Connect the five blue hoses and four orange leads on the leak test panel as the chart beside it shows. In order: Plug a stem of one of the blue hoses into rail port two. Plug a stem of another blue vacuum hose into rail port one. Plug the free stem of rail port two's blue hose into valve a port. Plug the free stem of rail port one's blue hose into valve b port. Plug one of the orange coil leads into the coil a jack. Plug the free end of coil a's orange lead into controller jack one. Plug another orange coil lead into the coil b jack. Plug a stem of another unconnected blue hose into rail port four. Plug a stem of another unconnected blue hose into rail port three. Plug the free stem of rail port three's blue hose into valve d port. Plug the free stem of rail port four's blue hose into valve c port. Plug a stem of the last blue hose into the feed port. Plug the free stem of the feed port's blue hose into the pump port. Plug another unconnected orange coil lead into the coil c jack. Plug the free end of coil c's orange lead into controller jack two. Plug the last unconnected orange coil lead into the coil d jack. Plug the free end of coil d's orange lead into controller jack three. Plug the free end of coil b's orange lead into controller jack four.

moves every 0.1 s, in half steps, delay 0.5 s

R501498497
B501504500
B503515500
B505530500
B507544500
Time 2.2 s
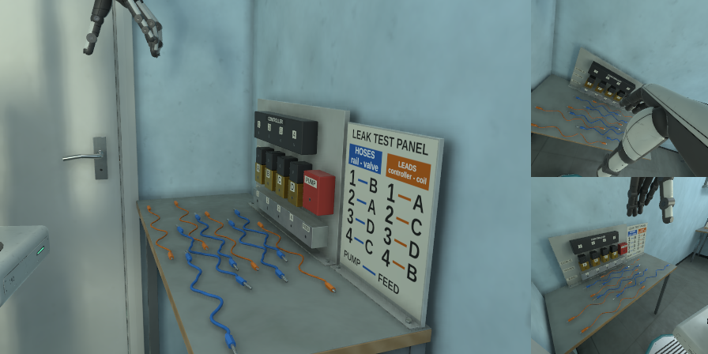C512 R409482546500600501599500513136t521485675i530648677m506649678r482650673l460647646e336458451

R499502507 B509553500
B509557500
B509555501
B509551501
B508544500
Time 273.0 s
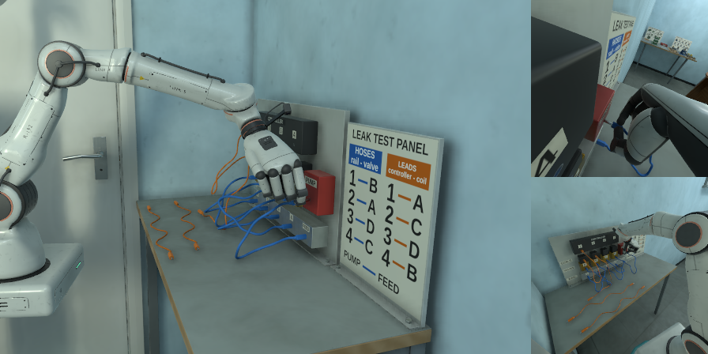C512 R520572514530595512536500407000t524552655i526578657m510564588r485561579l468560571e384494519

R511496503t506527484i506475483
R512496505t506528483i506474481
R514498504
R515496505
R517496506t505528484i506473481
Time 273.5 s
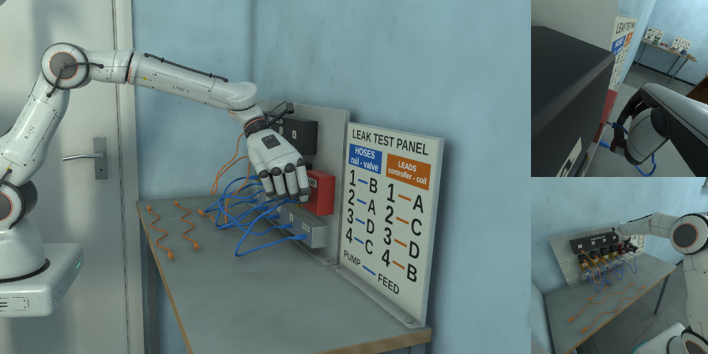C512 R522572515530595512535500407000t524553655i526578657m510564588r485562579l468560572e386495520

R520496507
R517498506
R515498505
R514498504
R511498503
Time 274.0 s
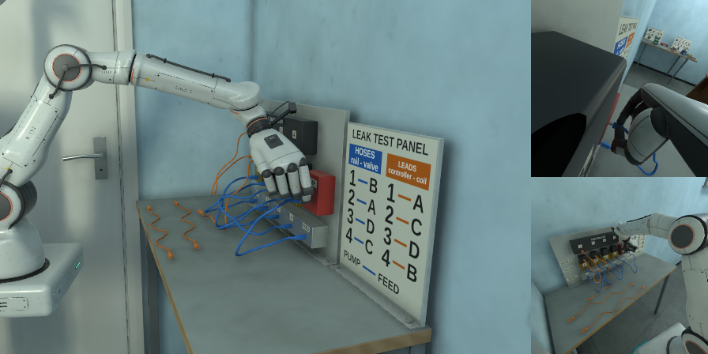C512 R523571516530595512535501406000t522553654i526578658m510564588r485562579l468560572e388496520

hold
hold
R503498501
R496498498
R496498498
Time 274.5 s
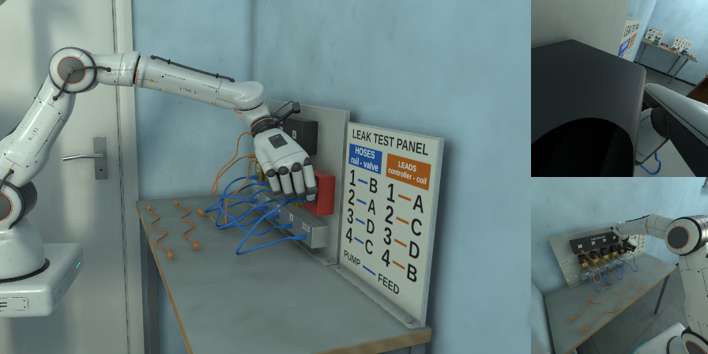C512 R525571517530595512535501406000t522553655i526578658m510564588r485562579l468560572e390497521

Rt506526485i506474482
Rt505522488i505478485m500501499r500501498l500500499
Rt504518490i504482488m500501497r500501497l500501498
Ri504481488m500501499r500501499l500500499
R496498498t505521488i505479486m500500501
Rt505524486i505477484r500499501l501499501
Rt505525485i506475483r500499501
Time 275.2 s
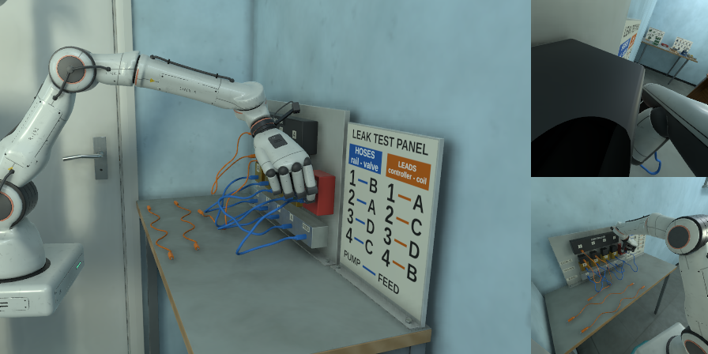C512 R525571517530595512536500407000t522553655i526578658m510564588r485562579l468560572e389496521

Rt505528483i506473480m500499501l501500501
Rl501500501
hold
R496496498
hold
R499498498t503521488i504479486
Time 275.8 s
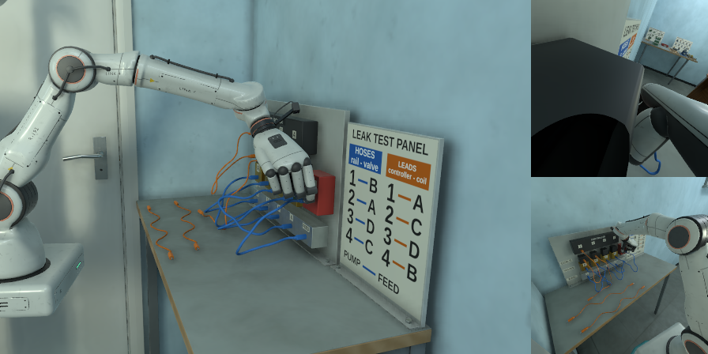C512 R525571517530595512536500407000t523553655i526578658m510564589r485561579l468559572e389496521

Rt501508497i501492496
Rt500499500i500501500
hold
Rt500498500i500502500
Rt500497500i500503500
Rt500494500i499508500m500499503r500499502l500499502
Rt501488501i498511499m500499508
Rt501493500i499508499m500497510r500497508l501497507
Rt501498499m499499510r500498505l501499504
Rm499500508r500498509l502498508
Rr500499507
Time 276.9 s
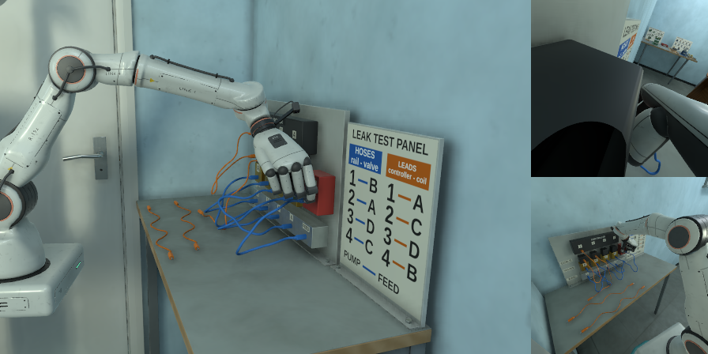C512 R525571517530595512535500407001t523550655i526581658m510564589r485561579l468559572e389496521

Rm500500503r500499506l501499505
hold
Rm500500501l501500502
Rr500500501
hold
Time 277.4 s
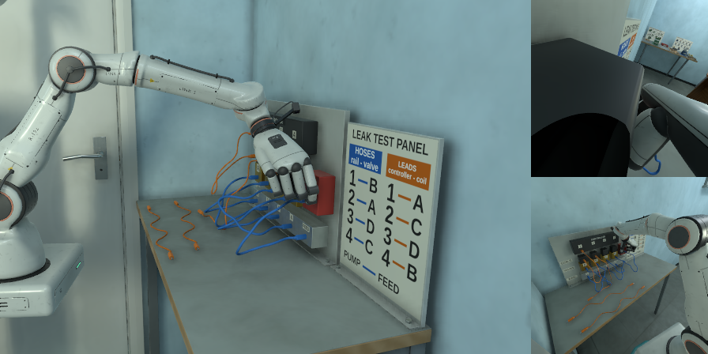C512 R525571517530595512536500407012t524543654i525591657m509562603r486558589l469556581e389496521

R497494499
R485480495
R471462489
R450450480499500498500
R430450478500504500500t500502501i500498500
R410464487501520502500t500504499i500496498m500500499r500500499l500500499
R400482502499536503500t500501500i500498499m500500501r500499500
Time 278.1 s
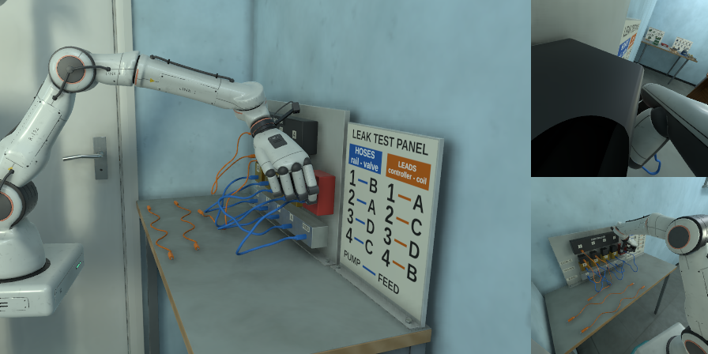C512 R525571517530595512536500407012t524543654i525591657m509561605r486557594l470555585e388496520

R402500519498548504500r500499500
R406508526499554505500i500501501r500500501
R413514529499556507500m500501500r500501500l500500501
R417518529501554506500
R421522531501554506500
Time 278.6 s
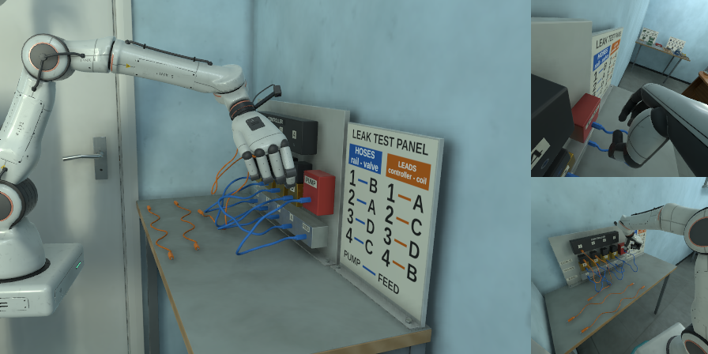C512 R507560513532594509526500403008t524545654i525588656m509561604r486557594l470555584e371488518

R423524530501556506500
R425528529502556508500l501500500
R426534528502556508500
R430538526503556505500
R434544526503554505500
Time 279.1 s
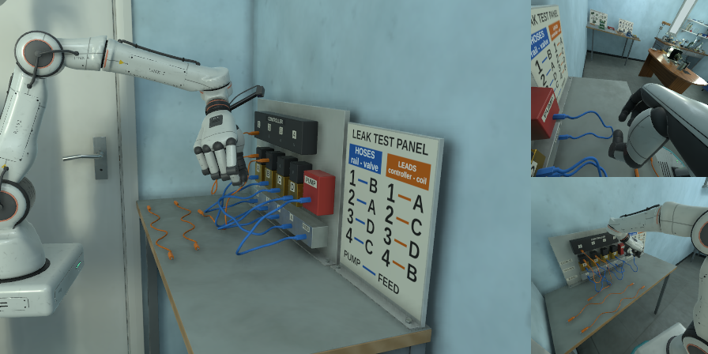C512 R483563519531595493477501403010t524544654i525589657m509562605r486557594l469555585e370488522

R438552524503554505500
R445562524505556504500
R458572526505554504500
R475580528505548504500
R503576526504534502500
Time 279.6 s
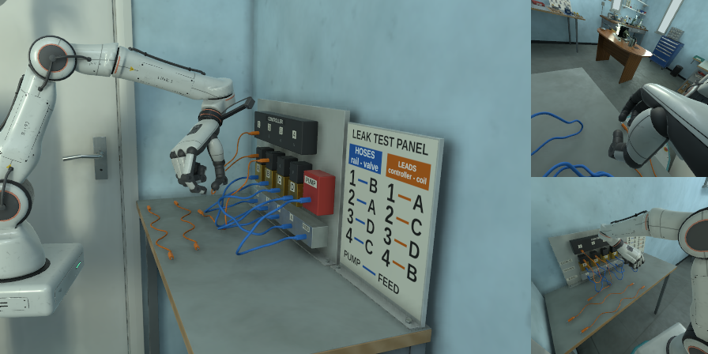C512 R463571526522596482432501427010t524544654i525589657m509562605r486557594l470555585e376491526

R528562521504516502500
R529542515
R522528510
R511512503
hold
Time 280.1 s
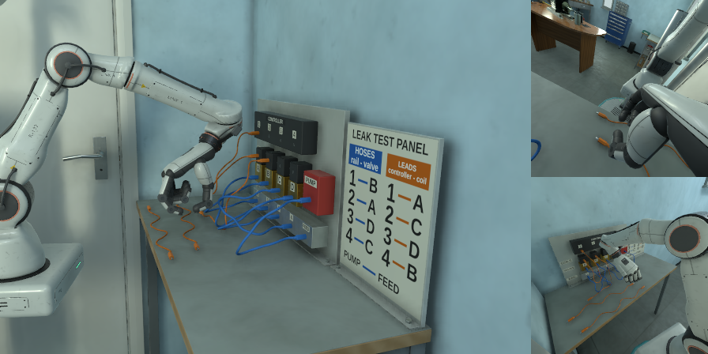C512 R452590533509597476406501467010t524544654i525590657m509562605r486557594l470555585e387496529

hold
hold
hold
hold
R498512488i500499500
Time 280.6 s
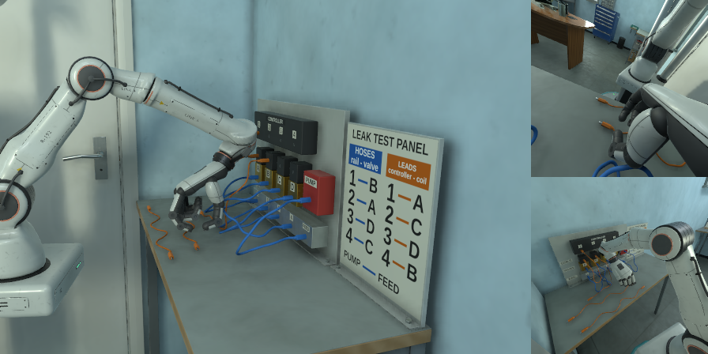C512 R458599536507597477404500471010t524544654i525590657m509562605r486557594l470555585e393501531

R498526476500502500500
R498536471
R496536477
R497526486
R498516492
R498506497
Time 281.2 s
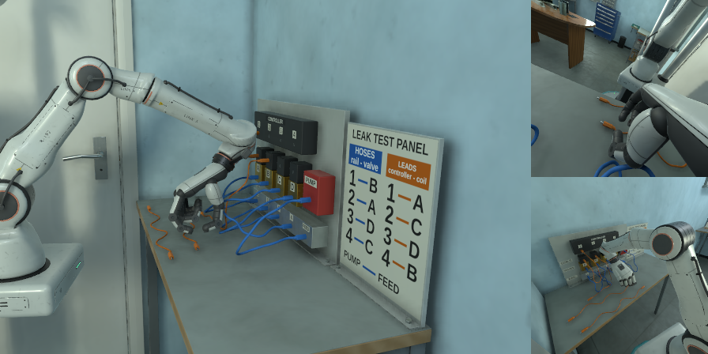C512 R458602534507597477404500471010t524544654i525589657m509562605r486557594l470555585e394501531

hold
Rt500502500i500497500
Rt500504500i500495500
Ri500495500
Rt500503500i500495500
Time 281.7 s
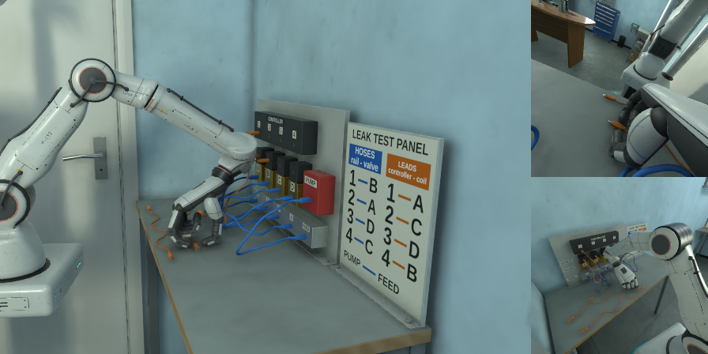C512 R457608531507597477404500471010t524544654i525589657m509562605r486557594l470555585e396502530

Rt500503500i500495500
Ri501495500
Rt500503500i501495500
Rt500503500i501495500
Rt500504500i500495500
Rt500503499i500497498m500500499r500500499l500500499
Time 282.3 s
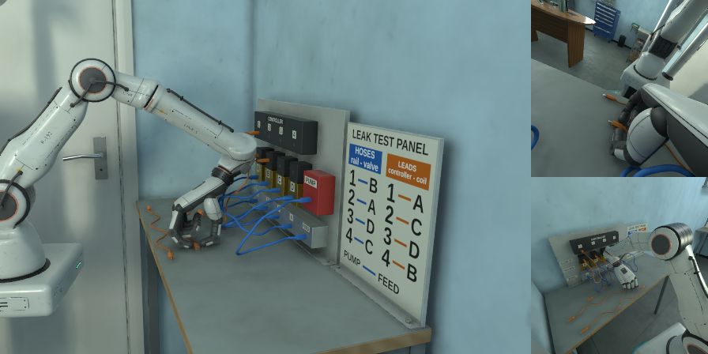C512 R457608531507597477404500471002t524549654i525583657m509562605r486557594l470555585e396502530

Rt501504498i501495497m500500498r500500497l500500498
Rt501505498m500500497l500501497
hold
hold
R498490497
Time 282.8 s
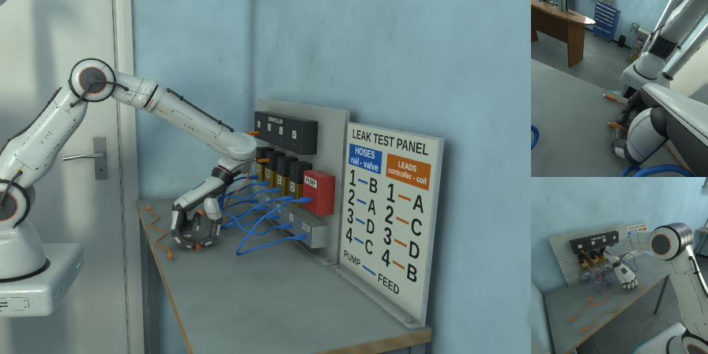C512 R457608531507597477404500471000t524551655i526578658m509562605r486557594l470555585e396502530

R495478496
R487462494m500500499r500500499
R476446491499498498500i500495498m500500498r500500498l501500499
R478428494499484498500t501505498m500500497r500501497l501500498
R487416501498468501500t501506497i501494497
R499418507496456500500t501507497i502493497l500500498
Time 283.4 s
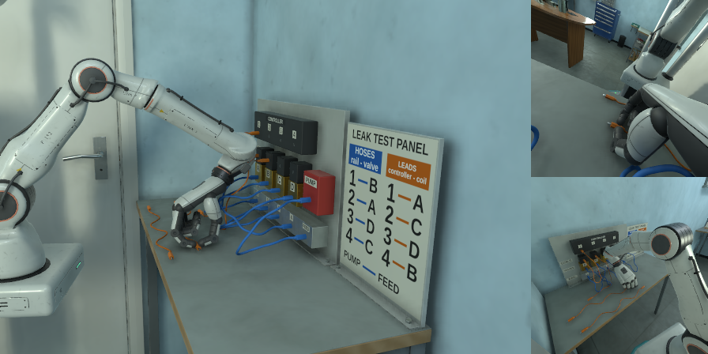C512 R457607530507597477404500471000t524552655i527577657m509562602r486557591l470556582e395501530

R511428512495450499500t501508496m500500499
R519432517495448499500i501492496r500500499
R522438518497448499500t501509496
R525442520497448499500i501491495
R530446520496448498500t501510495
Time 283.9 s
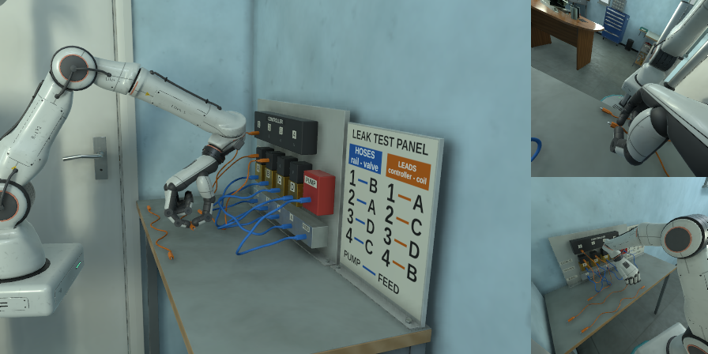C512 R454589530512597479410501456000t525552655i526576657m509562599r486558588l470556580e382493528

R533450522497448495500
R535454526498448497500t501511495i502490494m500500499r500501499
R538458527498450497500
R545462530500448496500t501513494i502488493l500501499
R547466531500448496500
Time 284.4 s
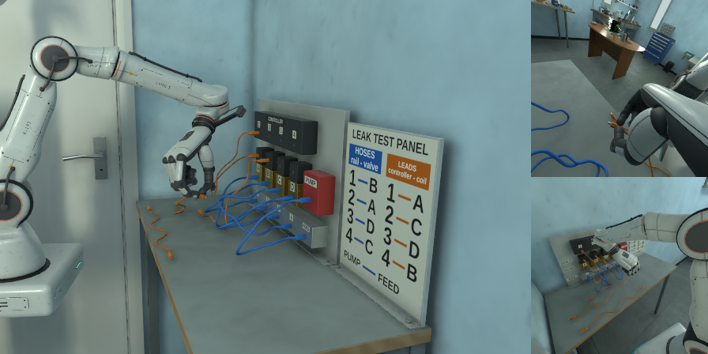C512 R460572535522596485442501419000t525552655i526576657m509562598r486558587l470556579e371489527

R548468532500448496500
R556470537501448495500t502514493i503487492m500500499r499500499l501500499
R563476538501450495500
R575492538501458495500t502515492i503486491m500500498r500500499
R581508537502472496500
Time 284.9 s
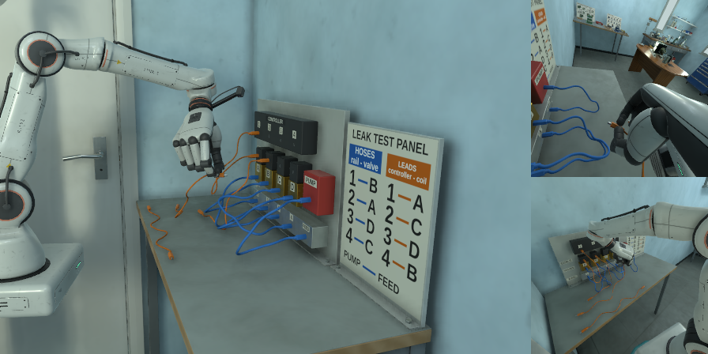C512 R472561543529596496487500401000t524553655i526576657m509562597r486559587l469557578e365487525

R572518530t501516492i501484491r500501499
R558522520
R536516511502500496500t501517491i500484490m500501499r500500499l500501499
R522510506t503518490r500500499
R510502501t504519489i498484489
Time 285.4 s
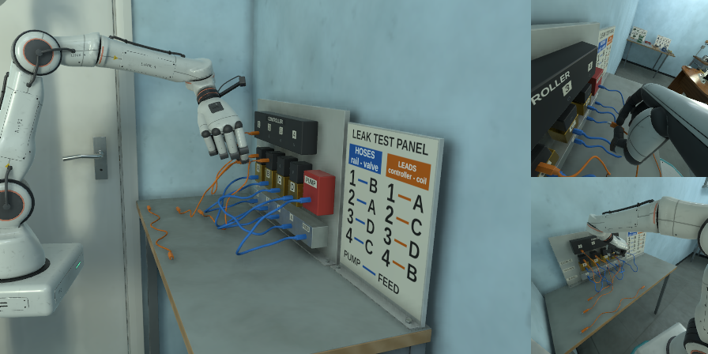C512 R489556554530595509530499405000t525553655i528576657m509562596r486559585l470557577e369489527

Rt505519489m500500499r499501498l501500499
Rt505518490m500500497r499501497l500501498
Rt504513493i501487492m500500496r500501496l500501497
Rm500501496r500501497l500501497
Rt505514493r500501498
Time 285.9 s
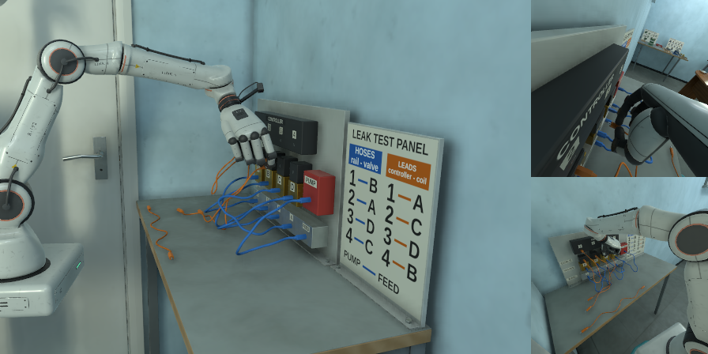C512 R501560559530595510534499406000t522553655i528576658m509563595r486559584l469558576e377492531

Ri503488492
hold
hold
hold
hold
